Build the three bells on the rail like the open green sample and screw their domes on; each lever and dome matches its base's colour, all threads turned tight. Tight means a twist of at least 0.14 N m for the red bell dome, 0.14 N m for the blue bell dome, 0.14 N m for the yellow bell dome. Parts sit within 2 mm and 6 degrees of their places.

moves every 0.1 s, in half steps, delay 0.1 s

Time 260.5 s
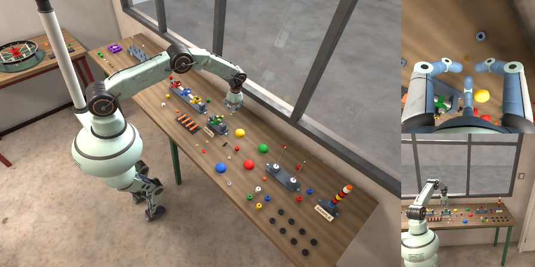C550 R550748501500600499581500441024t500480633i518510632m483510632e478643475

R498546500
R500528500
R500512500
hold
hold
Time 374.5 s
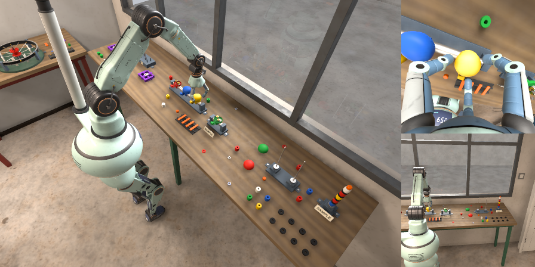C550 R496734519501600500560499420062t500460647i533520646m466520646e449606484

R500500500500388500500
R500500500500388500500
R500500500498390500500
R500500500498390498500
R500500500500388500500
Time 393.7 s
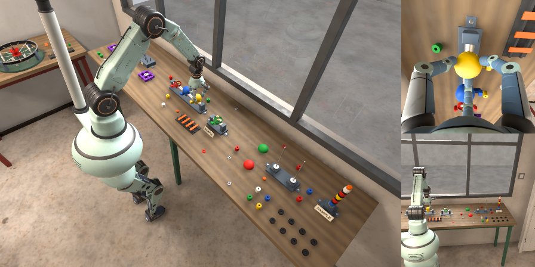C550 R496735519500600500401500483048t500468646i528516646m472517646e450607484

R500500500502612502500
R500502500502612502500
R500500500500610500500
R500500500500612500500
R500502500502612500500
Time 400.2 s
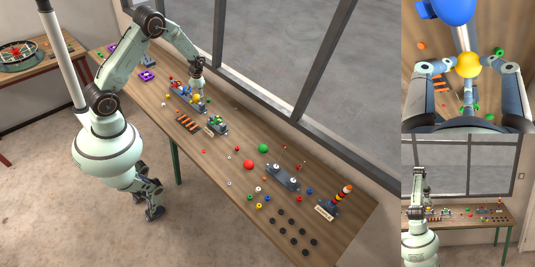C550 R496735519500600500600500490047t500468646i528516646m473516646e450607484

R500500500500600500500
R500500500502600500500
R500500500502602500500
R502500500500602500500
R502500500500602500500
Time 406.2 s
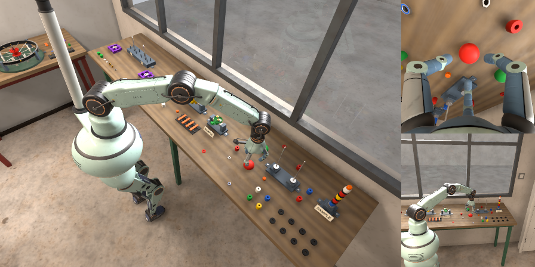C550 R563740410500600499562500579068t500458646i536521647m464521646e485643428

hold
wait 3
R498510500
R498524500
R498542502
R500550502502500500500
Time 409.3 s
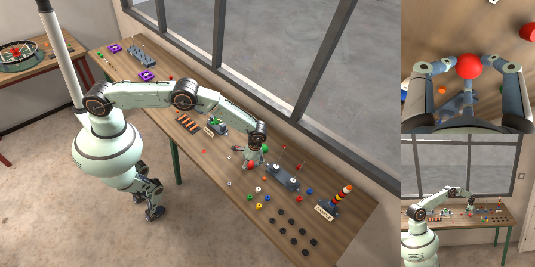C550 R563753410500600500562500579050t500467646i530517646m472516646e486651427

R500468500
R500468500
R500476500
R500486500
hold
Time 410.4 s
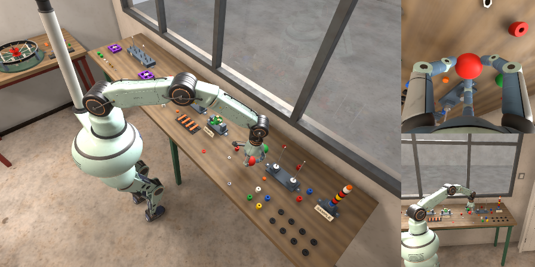C550 R563742410500600500561500579050t500467646i530517646m472516646e485644428

R498412502500484500500
R495404507500478500500
R487412517500470502500
R473436540498462502500
R459462563498456500500
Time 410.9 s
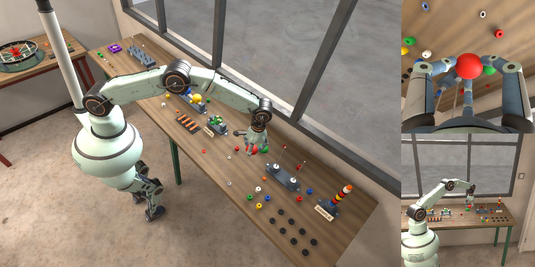C550 R560720414500600500540500592050t500467646i530517646m472516646e479628431

R445484584500450500500
R434494600500440500500
R431498605500436502500
R429498607500436502500
R431500605500438500500
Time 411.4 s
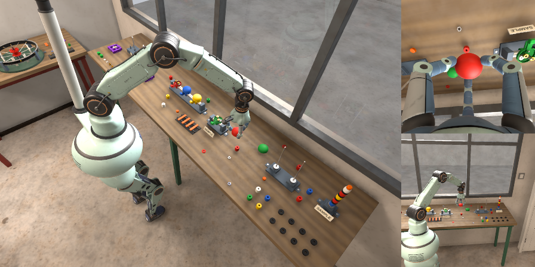C550 R544718437500600500493500600050t500467646i530517646m472516646e470613442

R429500605500436500500
R429500605500436502500
R429500607500436502500
R431502605500436502500
R431504605500436500500
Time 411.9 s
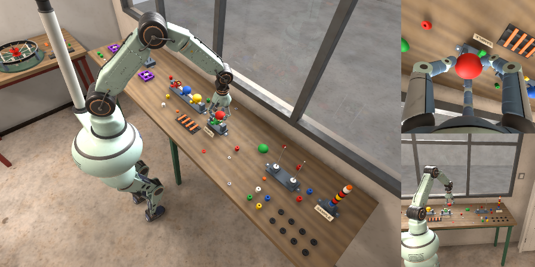C550 R525718466500600500437500578050t500467646i530517646m472516646e458602455

R429504607500436500500
R431502605500438502500
R431504605500438502500
R431506605502436500500
R429508605502436500500
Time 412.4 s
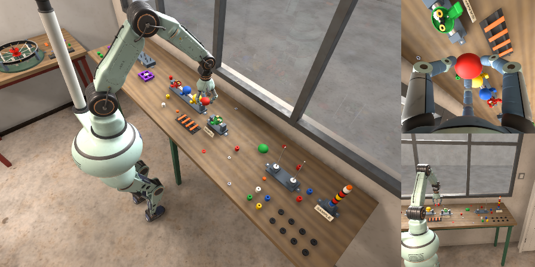C550 R506719495500600499404501529050t500467646i530517646m472516646e449597468

R429508607500436502500
R429508607500436502500
R429510607500436500500
R431510605502438500500
R431510605502438502500
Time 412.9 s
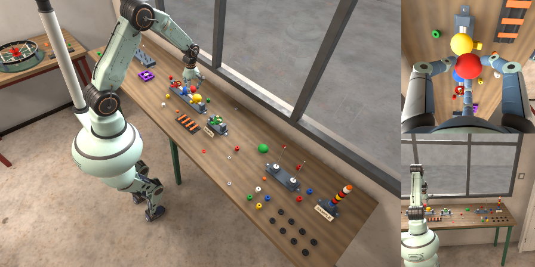C550 R487722524501600499405500468050t500467646i530517646m472516646e441598481

R431508605500444502500
R430508603500454500500
R435510596502468500500
R445512584502480502500
R462516558502490502500
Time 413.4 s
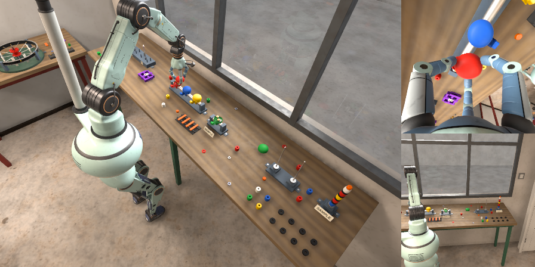C550 R469725551501600499427500432050t500467646i530517646m472516646e434603495

R478518533
R492512514
hold
R500500500
hold
hold
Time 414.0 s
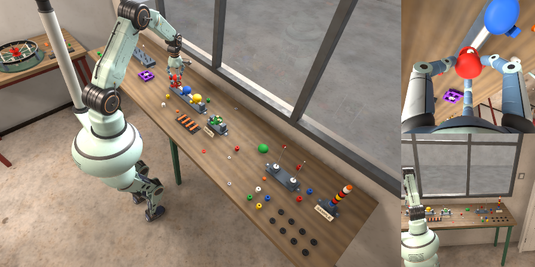C550 R465727557500600500429500430050t500467646i530517646m472516646e432607500

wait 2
R500510498i489492497
R500522498
R500524500
R500518502
R500516500
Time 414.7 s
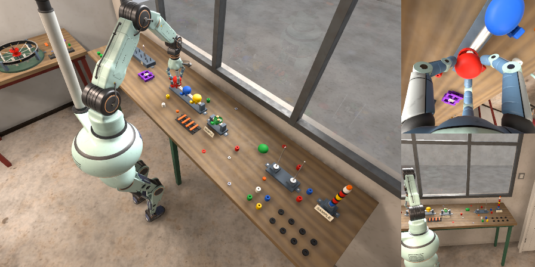C550 R464731557500600500429500430050t500467646i530516646m473516646e433609502

R500516500
R500514500
R500512500
R500508500
hold
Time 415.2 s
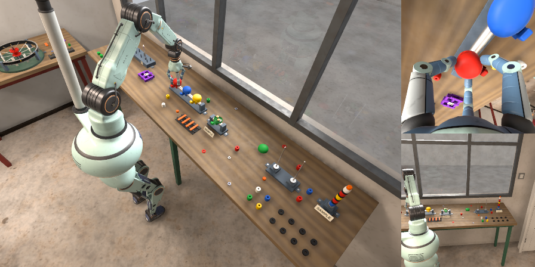C550 R464735557500600500429500430050t500467646i530516647m473516646e434611503

Rt500510497i488494496m511493496
hold
R500500498500506500500
R500500498500546500500
R502500500500588500500
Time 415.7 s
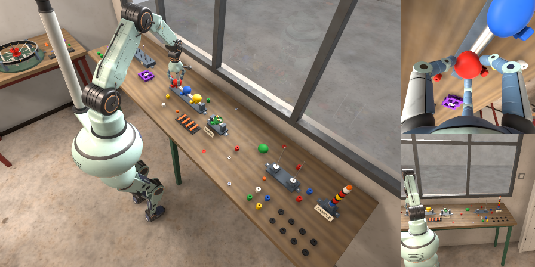C550 R465735557500600500425500434050t500467646i529516646m472516646e434611503

R502500500500608502500
R502500498500612502500
R502500498500610500500
R502500498500612500500
R502500498500612500500
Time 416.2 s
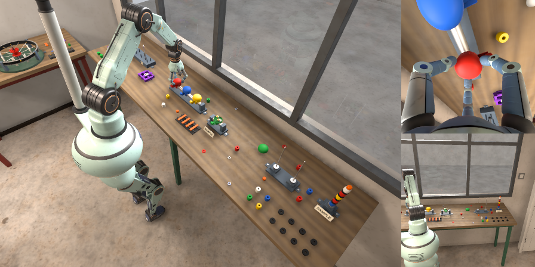C550 R465736557500600500404500528050t500467646i529517646m471516646e434611503

R501500496500612502500
R499500496502614502500
R499500496500614500500
R500500498500610500500
R500500498500612502500
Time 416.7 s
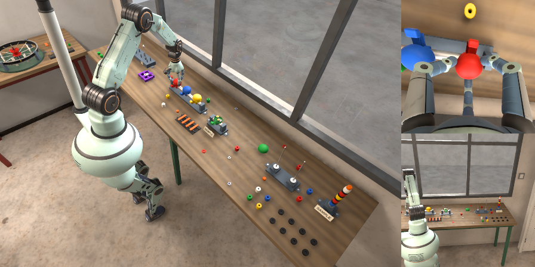C550 R465736557500600500486500599050t500468646i529517646m472517646e434611503

R499500496500612502500
R499500496500612502500
R498500498500610500500
R498500498500612500500
R498500498500610502500
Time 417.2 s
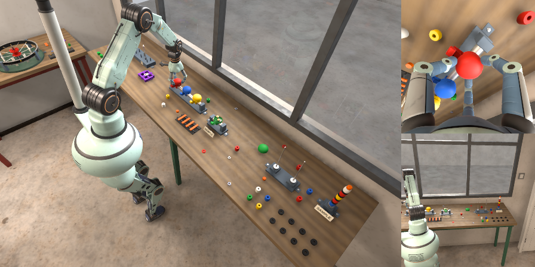C550 R464736556500600500579500561050t500468646i530517646m472517646e434611503

R498500498500610502500
R498500498500612502500
R498500500500612500500
R498500500500612500500
R498500500500612502500
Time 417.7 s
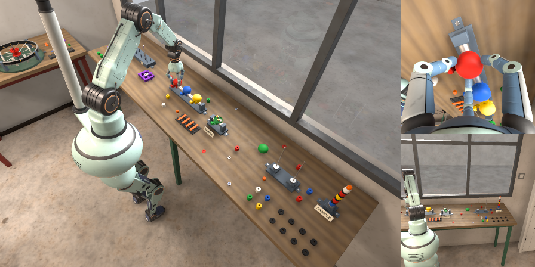C550 R464736557500600500596500473050t500468646i531517646m473517646e434611503

R500500500500612502500
R500500500500612502500i486494496m510491496
R500500500500610500500
R500500500500610500500
R500500500500612502500
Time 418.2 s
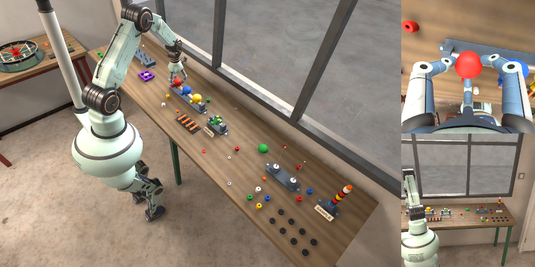C550 R464736557500600500515500401050t500467646i530516646m472515646e434611503

R500500500502604502500i488495497m511494497
R500500500500566500500
hold
hold
hold
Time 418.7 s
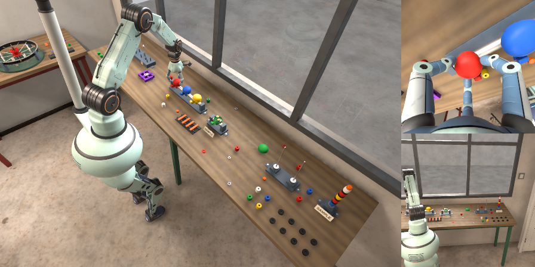C550 R464736557500600500466500406050t500467646i529517646m472515646e434611503

R500492498t500505498i494497498m506497498
R502486498500492500500t500501500i500499500m501500500
R502488498500454500500t500497500i502501500m498501500
R500496498500412500500t500494500i505503500m495503500
R500500500500394498500t500494500i505503500m494503500
R500500502500390498500m495504500
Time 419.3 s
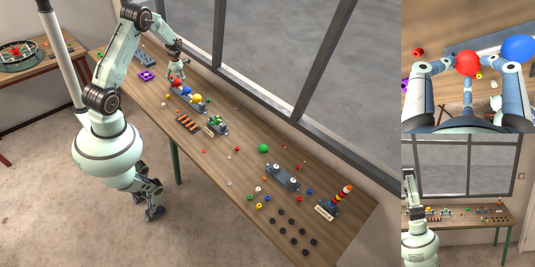C550 R464734557500600500499500400052t500465646i530517646m471515646e433610502

R500498500500388500500i502502500
R500500500500388500500
R500500500500390498500
R500500500500390498500
R500500500500388500500
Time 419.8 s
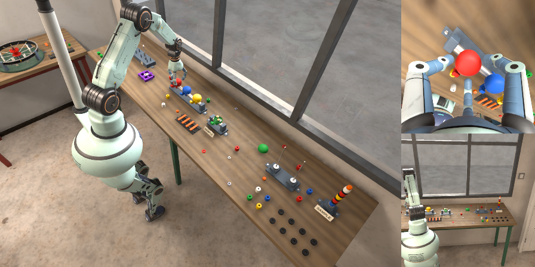C550 R464734557500600500586500448062t500461646i534520646m466519646e433610502

R500500500500386500500
R500500500500390498500
R500500500500390498500
R500500500498388498500
R500500500498390498500
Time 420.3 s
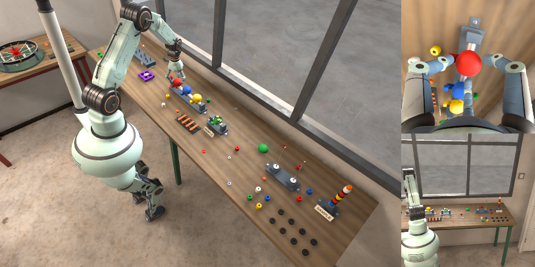C550 R464733557500600501588500548062t500461646i534520646m466519646e433610502

R500500500500390500500
R500500500500388500500
R502500500500388498500
R500500500500388498500
R500500500500390498500
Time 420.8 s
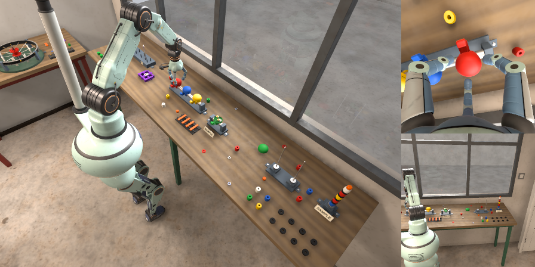C550 R465733557500600500502500600062t500461646i534520646m466519646e433610502

R500500500498388498500
R500500500498388498500
R500500500500388500500
R500500500500388500500
R500500500500390498500
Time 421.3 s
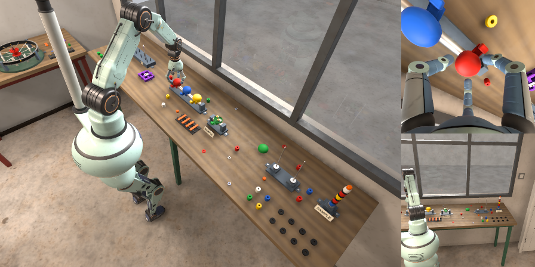C550 R465733557500600500410500543062t500461646i534520646m466519646e434610502

R500500500500388498500
R500500500500388498500
R500500500500388498500
R500502500500394500500
R500506500500434500500
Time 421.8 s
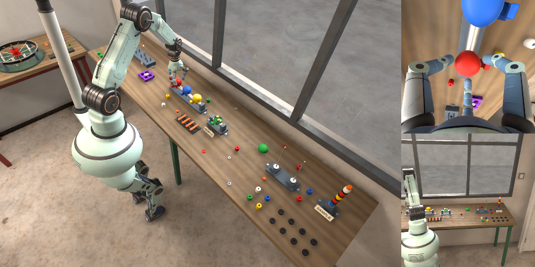C550 R465734557500600500412500453062t500461646i534520646m466519646e433610502

R500512500500476500500
hold
R500504500
hold
hold
Rt500504500i497498500m504498500
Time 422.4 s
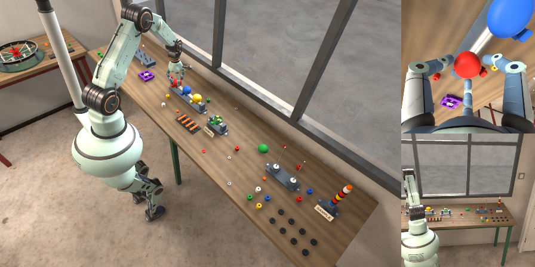C550 R464735557500600500429500429062t500461646i534520646m466519646e434611503

hold
Rm504498500
Rt500499500i497498500m504498500
Ri497498500m504498500
Rm504498500
Ri497498501m499500500
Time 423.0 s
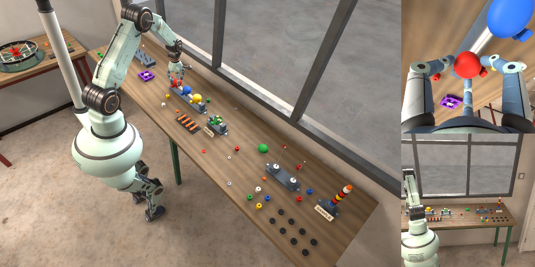C550 R464735557500600500429500430053t500463646i529517646m471517647e434611503

Ri497498501m499501500
Rt500501500i498499500m504498499
Rt500505499i494496497m509495497
Rt500509498i489494495m514492495
Rt500509498i488493496m514492496
R500500502500508500500i489494496m513493496
R500500502500546500500
R500500500500588500500
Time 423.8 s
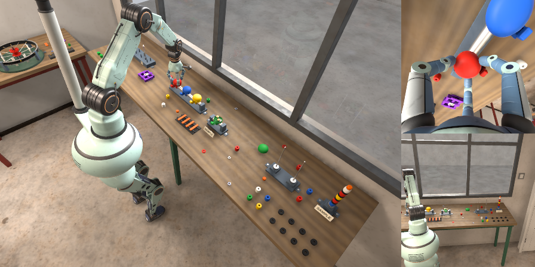C550 R464735557500600500424500435049t500466646i528515646m473516646e434611503

R502500500500606500500
R502500500500612502500
R502500500500612502500
R502500500500612502500
R502500498500612500500
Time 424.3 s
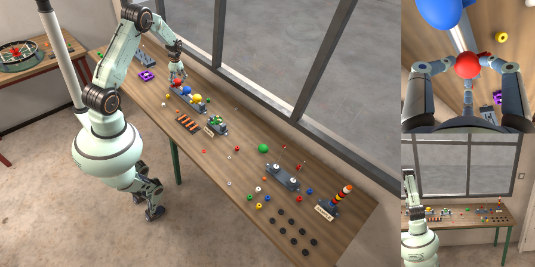C550 R464735557500600500404500527049t500466646i527516646m473517646e434611503

R502500498500614500500
R500500498500612502500
R500500498500612502500i488495496m513491495
R502500498500612502500
R500502498500612502500
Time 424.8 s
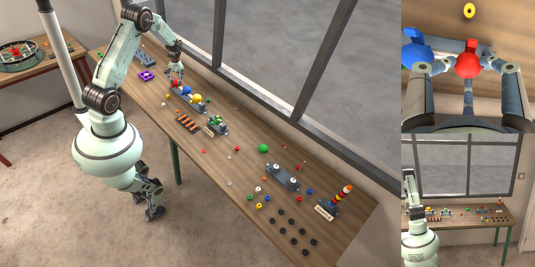C550 R465735557500600500486500599049t500467646i527516646m473517646e434611503

R500502498500612502500
R499500496500612502500
R499500496500612502500
R500502498500610502500
R500502498500612502500
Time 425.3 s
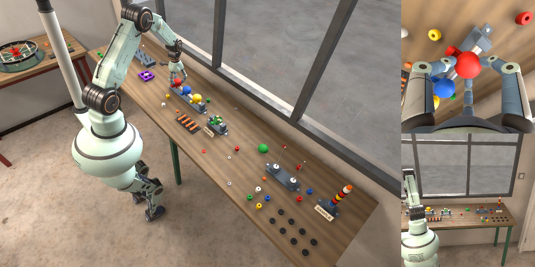C550 R465735557500600500572500570049t500467646i527516646m473517646e434611503

R499500496500612502500
R498500498500612502500
R498500498500612502500
R498500498500612500500
R498502498500610500500
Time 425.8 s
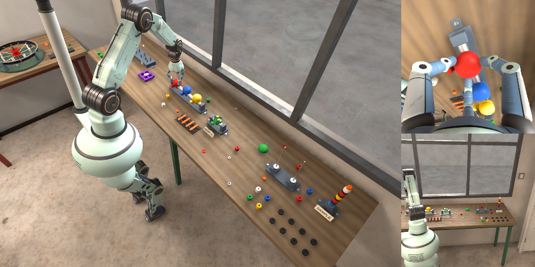C550 R465735557500600500593500463048t500467646i527516646m473516646e434611503

R498502500500610502500
R498500500500614502500
R498500500500612502500
R498502500500612502500
R500500500500612500500
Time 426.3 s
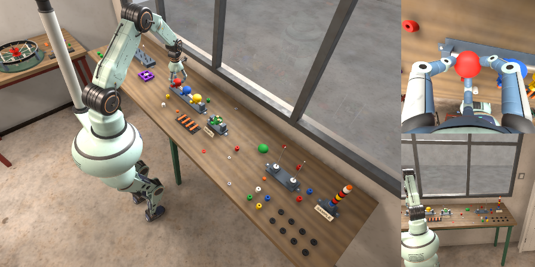C550 R465735557500600500525500403048t500467646i527516646m473516646e434611503

R500500500500604500500
R500502500500568500500
hold
R500500500500504500500m513494495
hold
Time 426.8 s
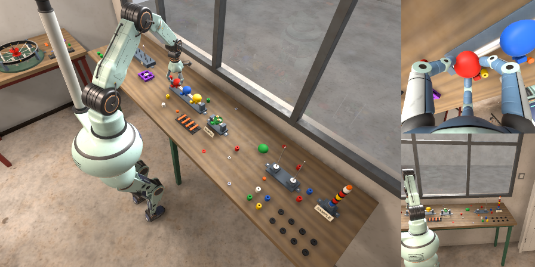C550 R464735557500600500465500406048t500466646i527516646m473515646e434611503

Rt500505499i492496498m510496497
R500494500t500502499i497499499m503498499
R500488500500492500500t500499500i501501500m499500500
R500490500500454500500t500497500i503502500m497502500
R500496500500412500500t500494500i505502500m495503500
R500500500500392498500t500496500i506503500m494504500
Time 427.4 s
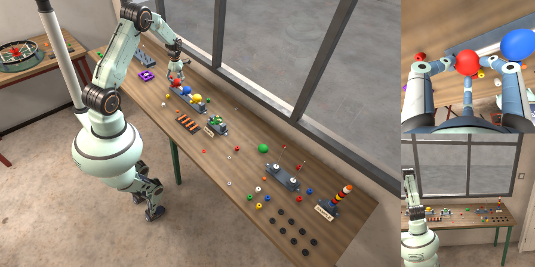C550 R464734557500600500488500401051t500465646i528517646m472516646e433610502

R500500500500388498500
R500500500500388500500t500499501i503502501
R500500500500390500500i502501501
R500500500500390498500
R500500500500390498500
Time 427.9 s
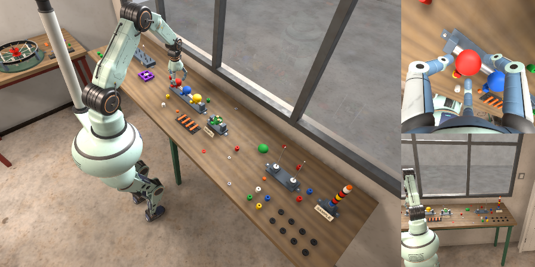C550 R464733557500600500580500440062t500461646i534520647m466519646e433610502

R500500500498388498500
R500502500498386498500
R500502500500388500500
R500500500500390500500
R500498500500390500500
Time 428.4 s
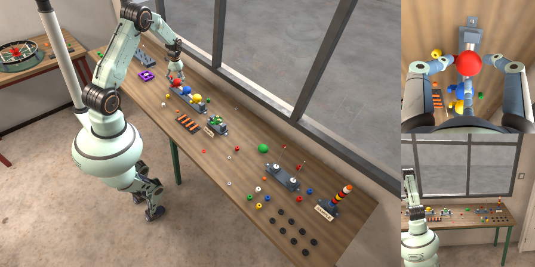C550 R464734557500600500592500538062t500461647i534520647m466519646e433610502

R500500500500388498500
R502500500500388498500
R500500500498388498500
R500500500498390498500
R500500500500388500500
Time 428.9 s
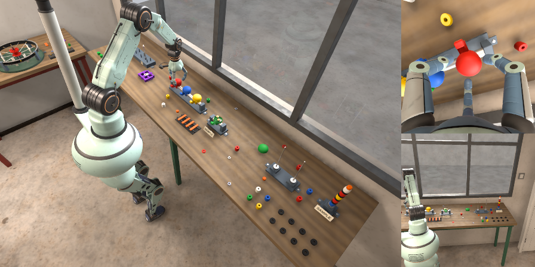C550 R465734557500600500503500600062t500461647i534520647m466519646e433610502

R500500500500388500500
R500500500500388498500
R500500500500390498500
R500500500500388498500
R500500500500388498500
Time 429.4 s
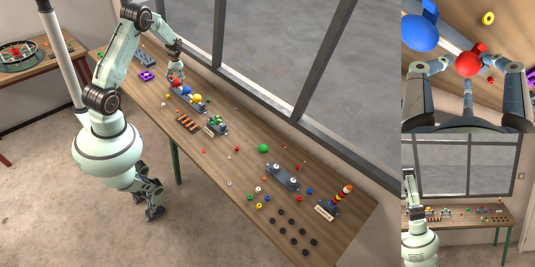C550 R465734557500600500415500552062t500461647i534520647m466519646e433610502

R500500500500390498500
R500500500498390498500
R500500500498388498500
R500500500500388500500
R500502500500396500500
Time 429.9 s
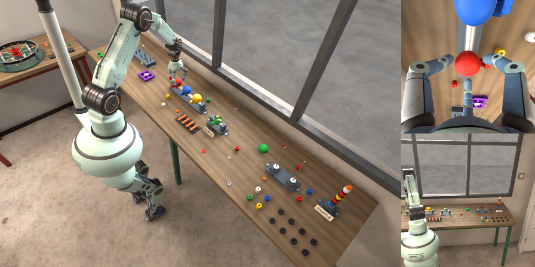C550 R465734557500600500407500462062t500461647i534520647m466519646e433610502

R500506500500434500500
R500512500
hold
R500504500
hold
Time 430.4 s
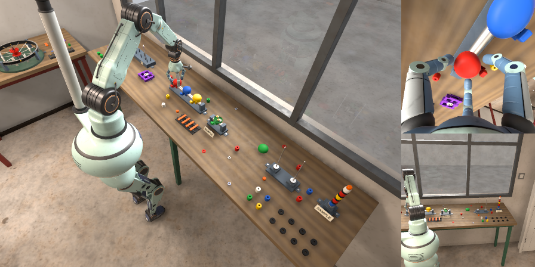C550 R465735557500600500429500430062t500461647i534520647m466519646e434611503

hold
Rt500505500i496497500m504498501
hold
Rt500505500i496497500m504498500
Rt500501500i495497500m505497500
Rt500499500i495497500m505497500
Rm501500500
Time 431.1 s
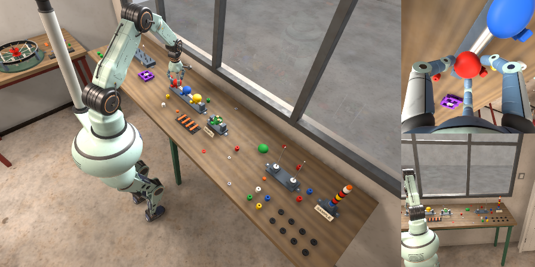C550 R465735557500600500429500430053t500465647i529517647m470517647e434611503

Rt500503499i497499499m503498499
Rt500508498i492496497m508496497
Rt500512497i488493495m513493495
Ri487493495m514492495
R500500500500506500500
R500500500500546500500m513493496
R500500500500588500500
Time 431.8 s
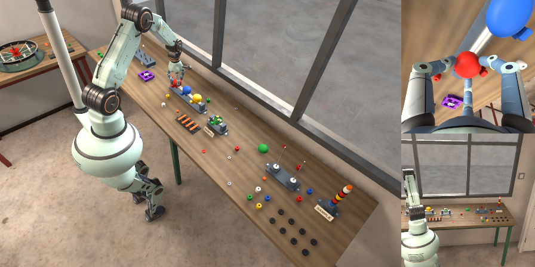C550 R464735557500600500420500440049t500466646i527516646m472516646e434611503

R500500500500608500500
R500500500500612502500
R500500500500612502500
R500500500500612502500
R500500498500612500500
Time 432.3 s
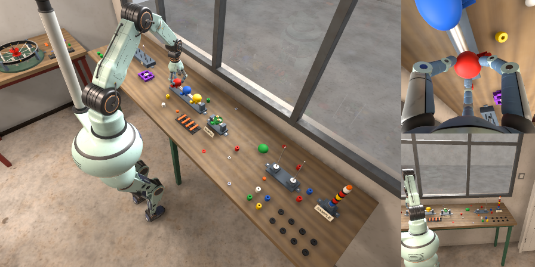C550 R464735557500600500404500528049t500467646i527516646m472516646e434611503

R502500498500612500500
R500500498500612502500
R500500498500612502500
R500500498500612502500
R500500498500612502500
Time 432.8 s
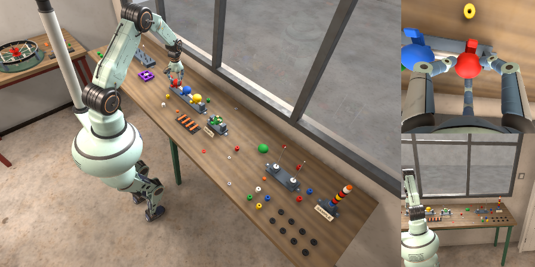C550 R464735557500600500476500597048t500468646i527516646m472517647e434611503

R500500498500612502500
R500500498500610500500
R500500498500612500500
R500500498500612502500
R500500498502612502500
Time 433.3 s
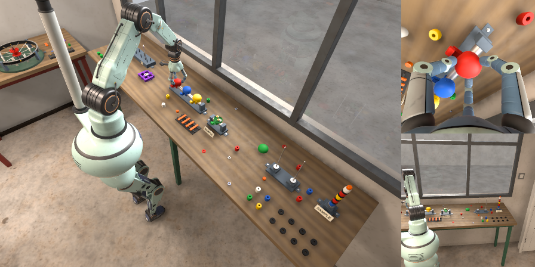C550 R465735557500600500579500562048t500468646i527516646m473517647e434611503

R500500498500612502500
R500500498500612502500
R500500498500612500500
R498500498500612500500i486494495
R498500498500612502500
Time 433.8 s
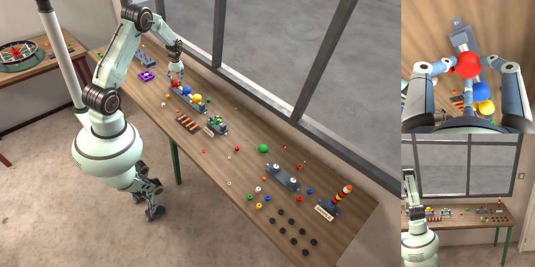C550 R465735557500600500596500473048t500467646i528515646m473517647e434611503

R500500500502610502500
R500500500500612500500
R500500498500610500500
R500500500500612502500
R500500500500612502500
